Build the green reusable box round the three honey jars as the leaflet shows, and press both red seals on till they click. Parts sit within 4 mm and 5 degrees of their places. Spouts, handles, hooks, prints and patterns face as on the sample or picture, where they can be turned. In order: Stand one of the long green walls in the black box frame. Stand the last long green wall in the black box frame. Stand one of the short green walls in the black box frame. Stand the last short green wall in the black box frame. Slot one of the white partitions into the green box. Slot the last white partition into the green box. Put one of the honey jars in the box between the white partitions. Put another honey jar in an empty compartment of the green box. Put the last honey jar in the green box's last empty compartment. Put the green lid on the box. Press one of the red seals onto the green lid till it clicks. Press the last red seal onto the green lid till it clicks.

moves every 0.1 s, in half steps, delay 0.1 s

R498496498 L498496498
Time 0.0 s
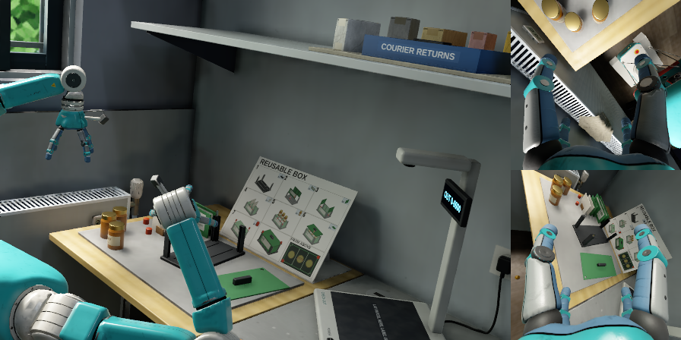C515 R471616564499543590600505499126t500427623i572500623m500572623r428500623e499652487 L377608649501600500583499445126t500573623i573500623m500427623r427500623e315585625

L498498498
R498494498
R500492498 L500498500
R498488498e497490490 Le496492502
R498486498e495484488
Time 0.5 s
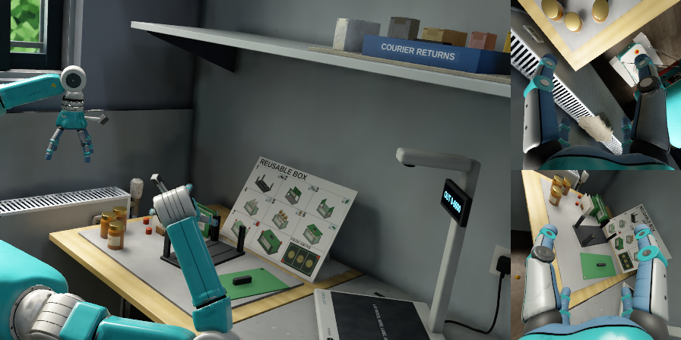C515 R471615564499543590600505499126t500427623i572500623m500572623r428500623e499652487 L377608649501600500583499445126t500573623i573500623m500427623r427500623e315585625

R498484498e497486490
R500484500e497486492 Le494488502
R500478500e497480492 L500500500e492484499
R496474496e497478492 Le492482499
R498476498e495478490 Le492482501
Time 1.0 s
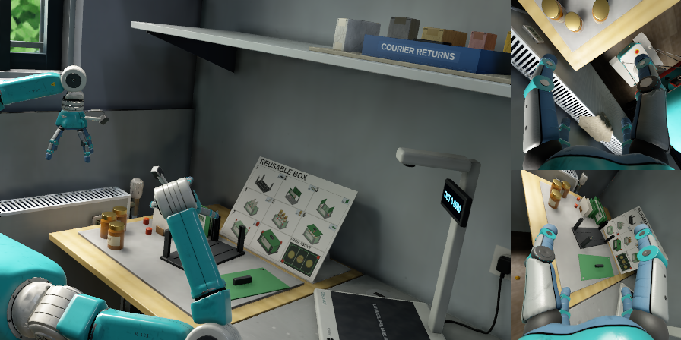C515 R470610564499543590600505499126t500427623i572500623m500572623r428500623e498646484 L377608649501600500583499445126t500573623i573500623m500427623r427500623e313581625

R500474500e495474490 Le492478501
R498470498e495472490 Le490476501
R498466498e495470490 Le490476501
R498466498e495468490 Le492474501
R498464498e495466490 Le492472501
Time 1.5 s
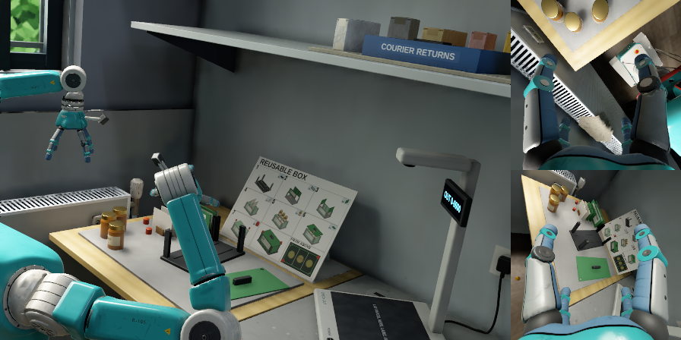C515 R470603563499543590600505499126t500427623i572500623m500572623r428500623e497638481 L377608649501600500583499445126t500573623i573500623m500427623r427500623e311575625

R498462498e495464490 Le492470501
R500460500e495462490 Le492470501
R500460500e495460490 Le492470501
R498458498e495460490 Le494468502
R498456498e495458490 Le494466502
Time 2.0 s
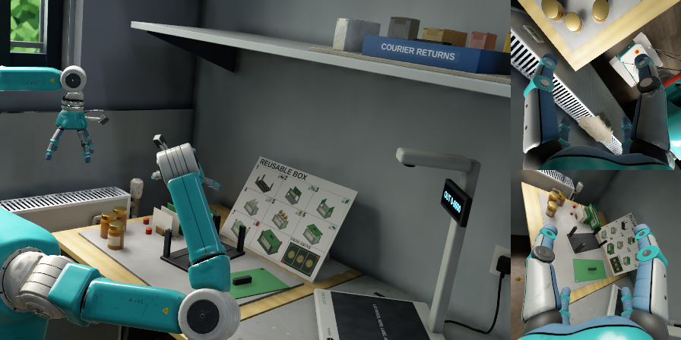C515 R470593563499543590600505499126t500427623i572500623m500572623r428500623e495627478 L377608649501600500584499445126t500573623i573500623m500427623r427500623e309566626

R498454498e495456490 Le496466502
R500454498e495456490 L500500498e496468502
R500454500e495454490 Le496468502
R498452500e495452490 Le498468502
R498452498e495452490 Le498468502
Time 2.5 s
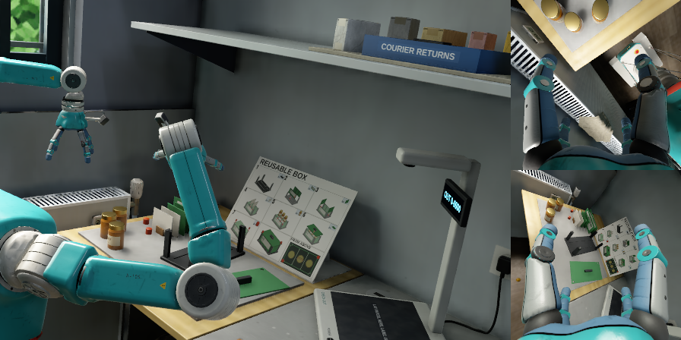C515 R470581563499543590600505499126t500427623i572500623m500572623r428500623e493614476 L377608649501600500584499445126t500573623i573500623m500427623r427500623e307557626

R500450498e495452490 Le498468504
R500452500e495452492 Le500468504
R498456500e496458494 Le500468502
R498458498e496460494 L498496498e500470502
R498460498e496462494 Le500470504
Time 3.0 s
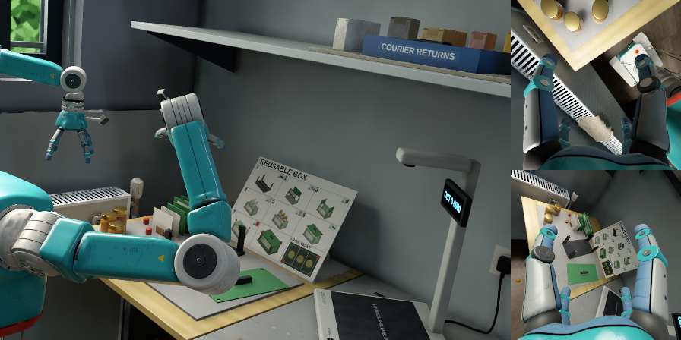C515 R470569564499543590600505499126t500427623i572500623m500572623r428500623e492601473 L377609649501600500584499445126t500573623i573500623m500427623r427500623e308548627

R498456498e496458494 Le502470504
R500458500e496460494 Le504470504
R500458500e496460494 Le504470504
R500458500e496460496 Le504470504
R498458498e496460496 Le506470504
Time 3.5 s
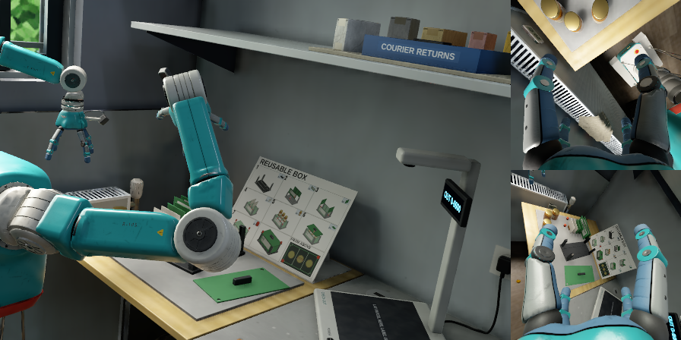C515 R470558564499543590600505499126t500427623i572500623m500572623r428500623e491589472 L377608649501600500584499445126t500573623i573500623m500427623r427500623e308540628

R498456498e496458496 Le506472504
R500458498e496460496 Le506474506
R500458500e498460496 Le506472506
R498460500e498460496 Le508470507
R498460498e498460494 Le508470505
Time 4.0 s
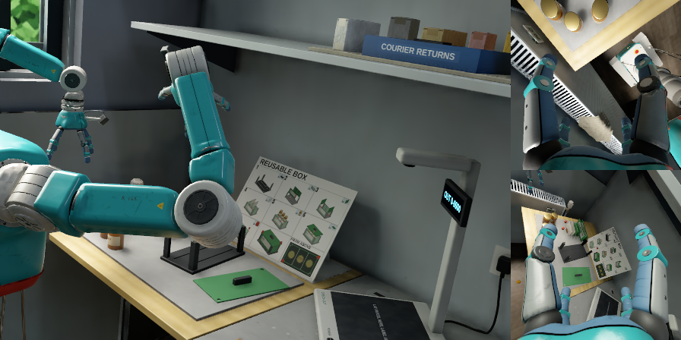C515 R471547564499543590600505499126t500427623i572500623m500572623r428500623e490577471 L377608649501600500584500445126t500573623i573500623m500427623r427500623e310532629

R498460498e498462494 Le508472505
R500462500e498462496 L500496498e508474507
R500462500e498464496 Le508474507
R498466498e498466496 Le508478505
R498468498e498468496 Le506480504
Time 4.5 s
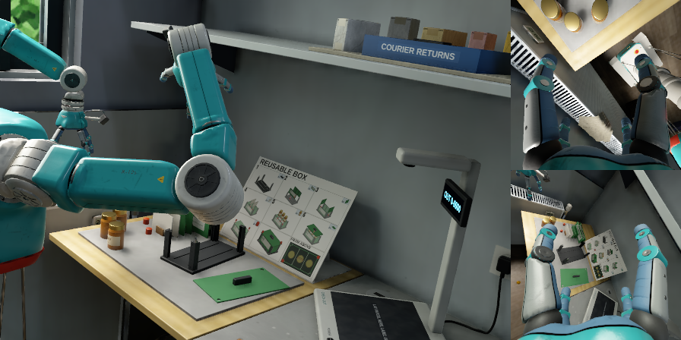C515 R471537564499543590600505499126t500427623i572500623m500572623r428500623e490567469 L377608649501600500584500445126t500573623i573500623m500427623r427500623e313525631

R498470498e498470496 L498496498e506484504
R500470498e498472498 Le506484502
R500472498e498476498 Le506486502
R498474498e498476498 Le504488504
R498478500e498480498 Le504488504
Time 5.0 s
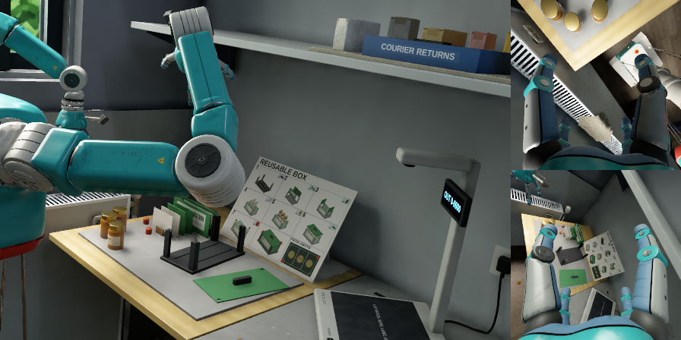C515 R471530564499543590600505499126t500427623i572500623m500572623r428500623e489559469 L377608649501600500584500445126t500573623i573500623m500427623r427500623e315520632

R498482500e500486498
R500484498e498486498 Le504492502
R500484498e498484498
R498486498
R498490498 L498494500
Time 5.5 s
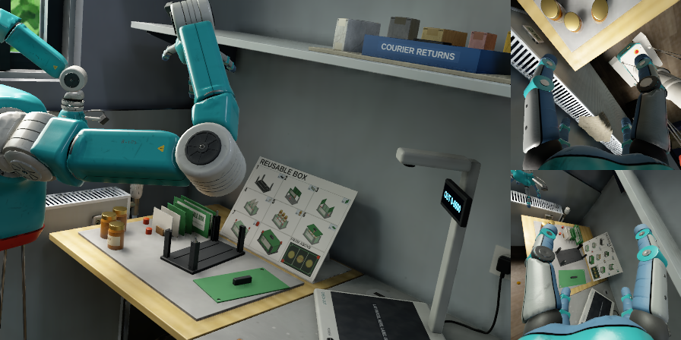C515 R471526564499543590600505499126t500427623i572500623m500572623r428500623e489554468 L377608649501600500584499445126t500573623i573500623m500427623r427500623e316518633

hold
hold
L500496498
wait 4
L502502496500502500500
L507508488498506498500
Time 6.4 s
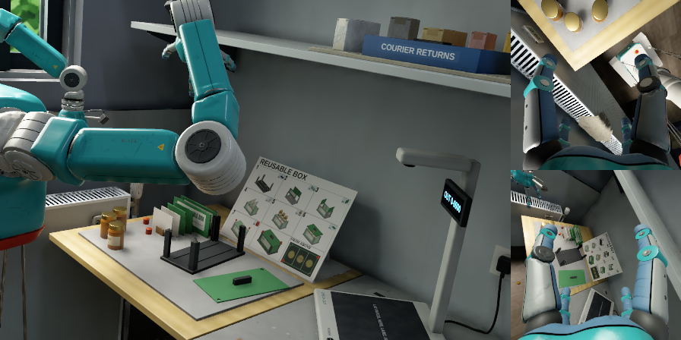C515 R471525564499543590600505499126t500427623i572500623m500572623r428500623e489553468 L377608649501600500584500445126t500573623i573500623m500427623r427500623e316518633

L515516481496510498500e505520512
L522522473496512496500e507532519
L528528466494516494500e507538519
L533532458493520491500e509550521
L537532452493520489500e506558522
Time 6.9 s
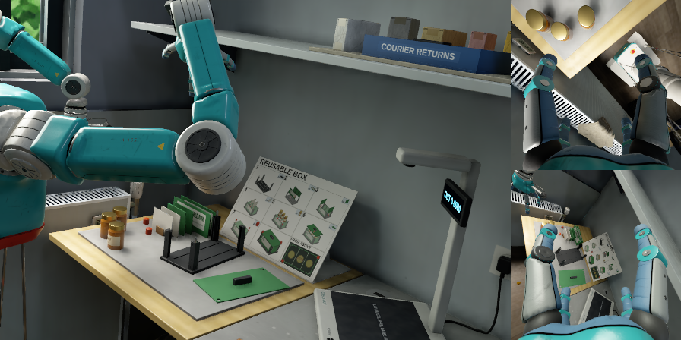C515 R471525564499543590600505499126t500427623i572500623m500572623r428500623e489553468 L382614643504600496578495437126t500573623i573500623m500427623r427500623e317524636

L542532447493520487500e504568524
L548530443491520483500e506574522
L550526443489520479500e503580520
L552518447490516475500e493588520
L551510453490512471500e491592515
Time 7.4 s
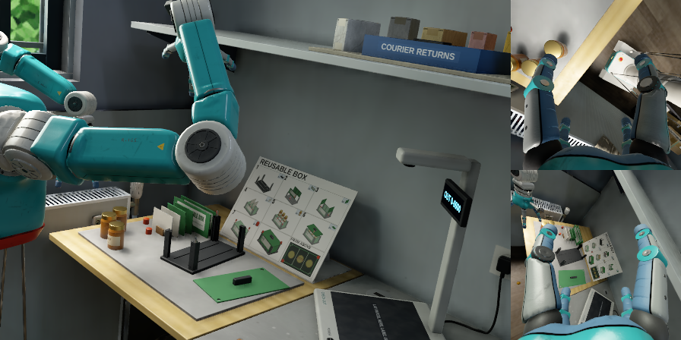C515 R471525564499543590600505499126t500427623i572500623m500572623r428500623e489553468 L395623628515598486562480424126t500573623i573500623m500427623r427500623e319543642

L551502461490508469500e487594509
L546494473492504467500e484598505
L543488487492498467500e474596500
L536486500492492467500e472598494
L529480518494486468500e471594488
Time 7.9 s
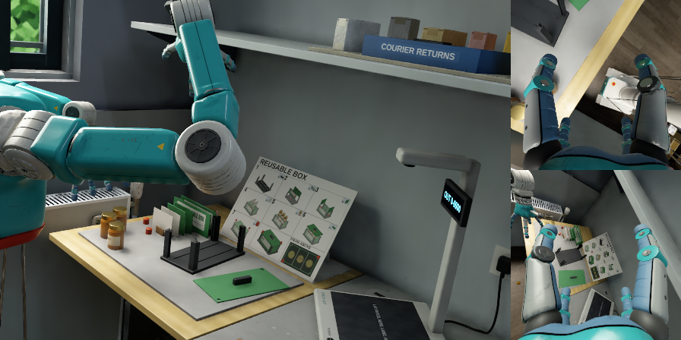C515 R471526564499543590600505499126t500427623i572500623m500572623r428500623e489553468 L409623619541588477549457424126t500573623i573500623m500427623r427500623e315569644

L518480531496482470500e465588484
L507482543496478472500e463580481
L498486554498476476500e463574477
L490490557497476480500e466566476
L484494559499476482500e468558474
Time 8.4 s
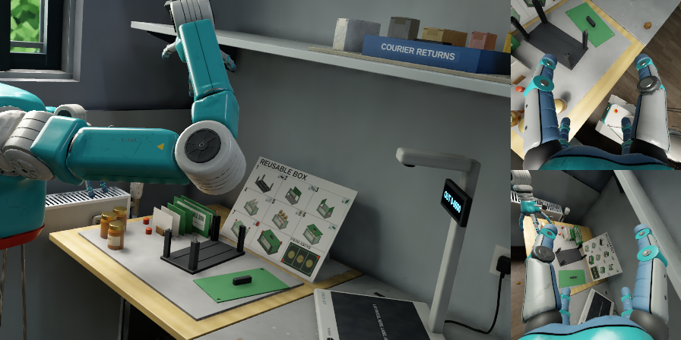C515 R471525564499543590600505499126t500427623i572500623m500572623r428500623e489553468 L414619629567573483547441434126t500573623i573500623m500427623r427500623e306592639

L480498555501476486500e472550476
L476500550501478490500e475542478
L477502543499482492500e479532483
L482502533500486494500e483522485
L487500521500492498500e491514489
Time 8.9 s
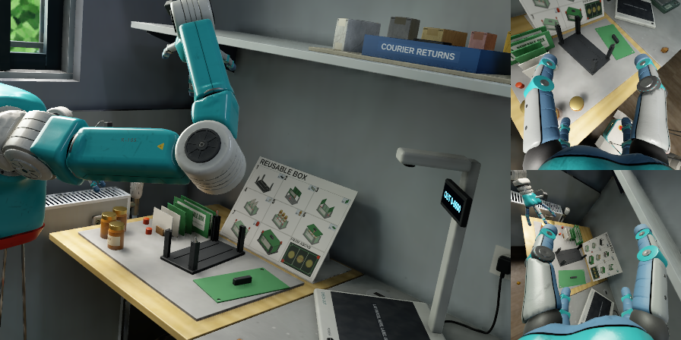C515 R471525564499543590600505499126t500427623i572500623m500572623r428500623e489553468 L409619644577564497552434446126t500573623i573500623m500427623r427500623e299604633

L493498508
L498498502500498500500
hold
hold
hold
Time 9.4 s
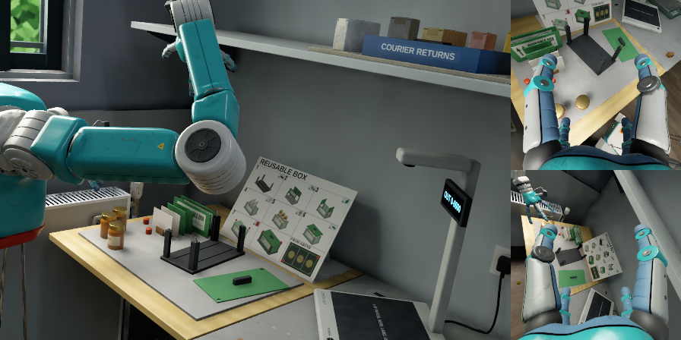C515 R471525564499543590600505499126t500427623i572500623m500572623r428500623e489553468 L407619647578563501554434448126t500573623i573500623m500427623r427500623e297606632

hold
L498496498
L498494496
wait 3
B500500498
B500500492
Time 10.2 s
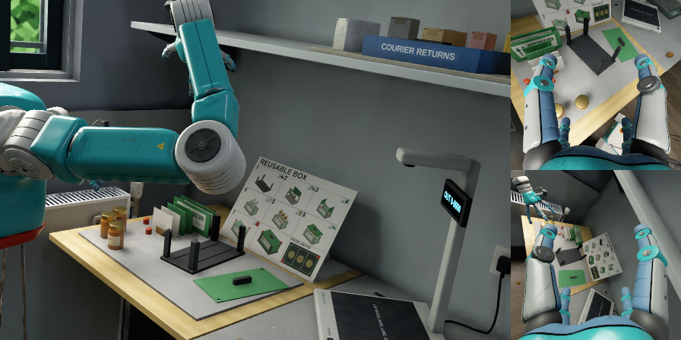C515 R471525564499543590600505499126t500427623i572500623m500572623r428500623e489553468 L407619647578563501554434448126t500573623i573500623m500427623r427500623e297606632

B499500483
B498500473
R496496494 L500496496 B498499465
B498498458
L502498500 B498497451
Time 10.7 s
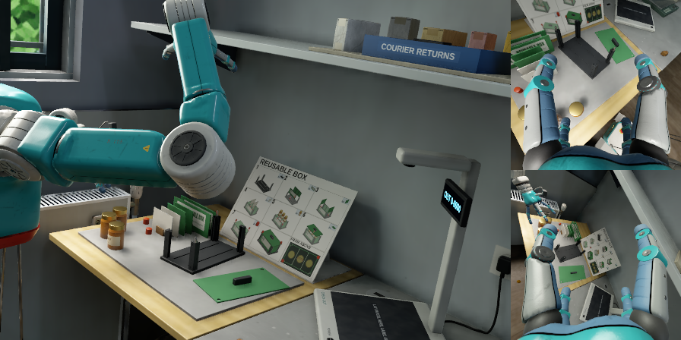C515 R472525555505543590600505492126t500427623i572500623m500572623r428500623e484553458 L414619642578563495550434444126t500573623i573500623m500427623r427500623e304606635

R502498500 B497496442
L500496498 B497494436
L500498498500502500500 B497492431
R502500500 B497490426
B496489422
